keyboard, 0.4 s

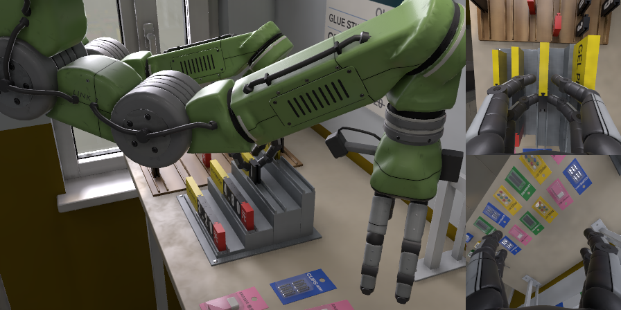R 184 378 480, 0 100 0, 39 0 92, 126, tips 18 -74 147, 18 74 147, -18 74 147, -18 -74 147. L 24 476 898, -10 96 25, 94 0 35, 23, tips 19 20 147, 18 -20 146, -18 -13 145, -18 13 145. Base. Camera 1429, -1 46 89, 100 2 0

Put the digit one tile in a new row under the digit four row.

L> r35 w2 z7 thumb 0 3 0 index 0 -4 0 middle 0 -6 1 ring 0 7 1
